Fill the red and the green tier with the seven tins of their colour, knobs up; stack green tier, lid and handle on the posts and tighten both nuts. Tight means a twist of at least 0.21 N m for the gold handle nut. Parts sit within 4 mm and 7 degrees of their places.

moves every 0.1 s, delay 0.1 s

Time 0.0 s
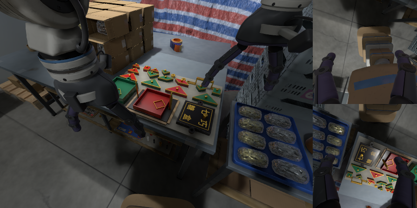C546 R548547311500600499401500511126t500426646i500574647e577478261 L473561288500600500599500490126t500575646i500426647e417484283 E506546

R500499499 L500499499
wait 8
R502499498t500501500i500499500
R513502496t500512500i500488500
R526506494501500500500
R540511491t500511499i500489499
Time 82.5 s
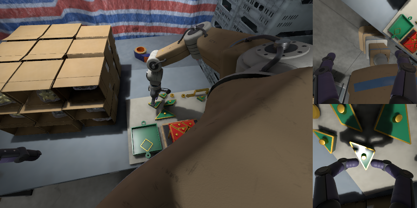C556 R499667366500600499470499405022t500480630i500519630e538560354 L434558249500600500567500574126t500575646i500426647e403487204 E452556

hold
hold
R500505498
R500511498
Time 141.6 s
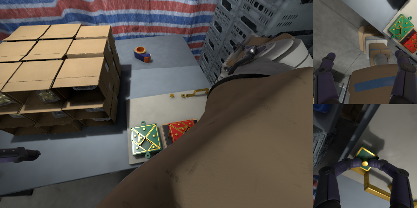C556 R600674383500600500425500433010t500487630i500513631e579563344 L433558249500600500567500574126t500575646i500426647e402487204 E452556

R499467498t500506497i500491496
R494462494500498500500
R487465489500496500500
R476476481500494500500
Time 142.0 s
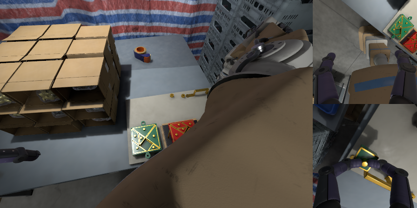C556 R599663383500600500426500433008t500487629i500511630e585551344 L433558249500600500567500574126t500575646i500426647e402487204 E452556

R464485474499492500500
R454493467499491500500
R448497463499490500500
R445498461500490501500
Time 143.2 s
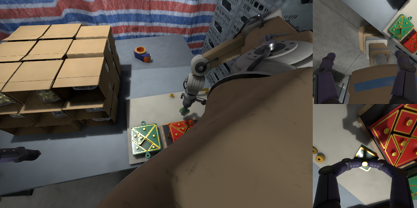C556 R538657341500600500459500409007t500487629i500511630e579550348 L433558249500600500567500574126t500575646i500426647e402487204 E452556

R445499461499490500500e435525512
R445499461500489500500e430523506
R445499460500489500500e425522498
R445498458500490500500e424518490
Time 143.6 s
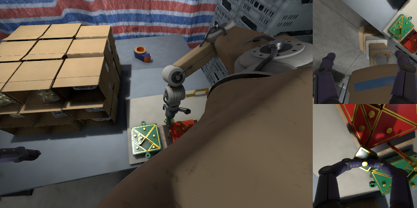C556 R515657326500600500473500404007t500487629i500511630e553560354 L433557249500600500567500574126t500575646i500426647e402487204 E452556

R449498457500490500500e423509484
R456498454500490500500e424500478
R466500455500491500500e435498474
R478506465500494500500
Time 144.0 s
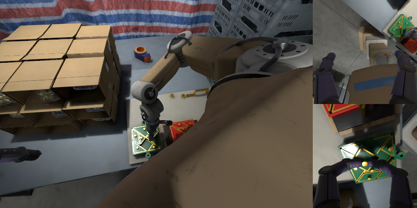C556 R494657308500600500488500401007t500487629i500511630e521565348 L434557249500600500567500574126t500575646i500426647e403487204 E452556

R488512476500496500500
R497509489
R500503496
hold
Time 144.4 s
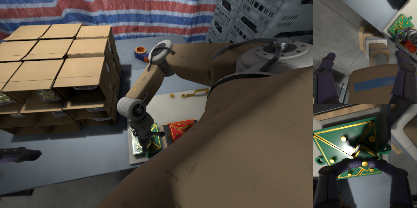C556 R488661298500600500494500400007t500487629i500512630e509568340 L434558249500600500567500574126t500575646i500426647e403487205 E452556

hold
hold
hold
R501499500
hold
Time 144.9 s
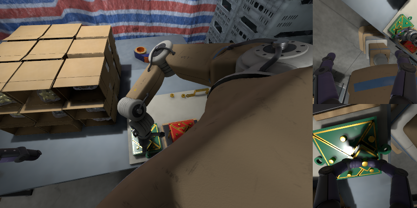C556 R487661298500600500494500400007t500487629i500512630e509568340 L434558249500600500567500574126t500575646i500426647e403487205 E452556

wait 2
R501500500
R502501500500502500500
R502502500500503500500
R501503500
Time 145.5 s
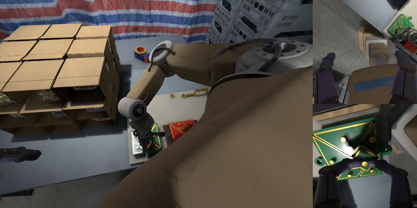C556 R488662298500600500493500400007t500487629i500512630e510568341 L434558249500600500567500574126t500575646i500426647e403487205 E452556

R501504500
R501504500
R500504499
R500504499t500505498i500490495
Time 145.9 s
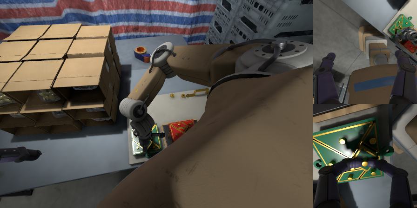C556 R488664298500600500491500400007t500487629i500512630e510570340 L434558249500600500567500574126t500575646i500426647e403487205 E452556

R501504499
R501504499
R501504499
R500504499
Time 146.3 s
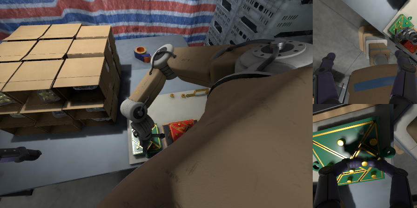C556 R488666298500600500491500400007t500487629i500511630e511571340 L434558249500600500567500574126t500575646i500426647e403487205 E452556

R501504500
R501504500
R501503500
R501501499
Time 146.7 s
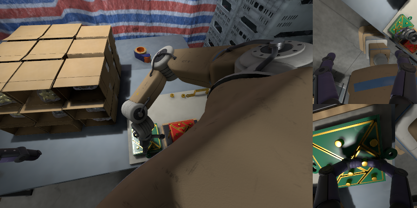C556 R488668298500600500491500400007t500487630i500511630e511572339 L434558249500600500567500574126t500575646i500426647e403487205 E452556

hold
hold
Rt500504498i500493496
Rt500501499i500497499
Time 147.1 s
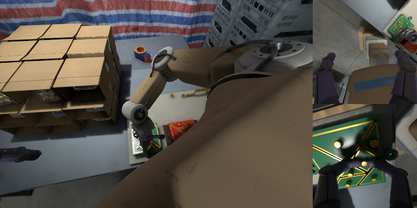C556 R488669298500600500491500400007t500487630i500511630e511573339 L434558249500600500567500574126t500575646i500426647e403487205 E452556

Rt500499500i500501500
Rt500497500i500503500
Rt500495501i500505500
Rt500494500i500508500
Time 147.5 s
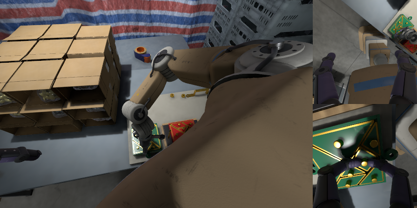C556 R488669298500600500491500400012t500485630i500513631e511573339 L434558249500600500567500574126t500575646i500426647e403487205 E452556

Rt500496500i500506500
Ri500503500
hold
hold
Rt500501500
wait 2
R500496500 L501497499
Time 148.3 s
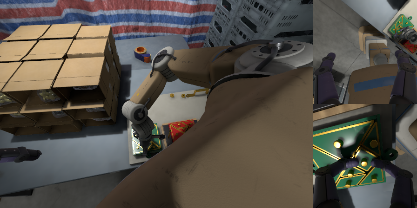C556 R488669298500600500491500400022t500480630i500519631e511573339 L434558249500600500567500574126t500575646i500426647e403487205 E452556

R500490499e509501499 L501490499e500492501
R500481499e516500497 L501481499e500483501
R502476499e516495496 L501475499e500477500
R502476500e512492496 L501476499e501478500
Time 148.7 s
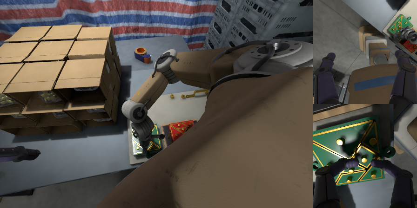C556 R488668298500600500491500400022t500481630i500519631e515576339 L434557249500600500567500574126t500575646i500426647e403487204 E452556

R501478500e511492495 L501478499e500479501
R500485499e510495494 L501485499e498484502
Re508501495
hold
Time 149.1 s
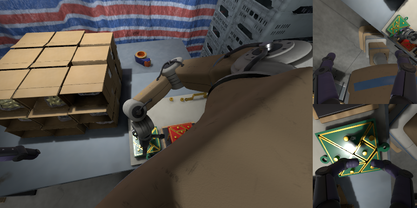C556 R488669298500600500491500400022t500481630i500519631e519582337 L434557249500600500567500574126t500575646i500426647e403487205 E452556

hold
hold
hold
Rt500498502i500502502
Rt500483509i500517510
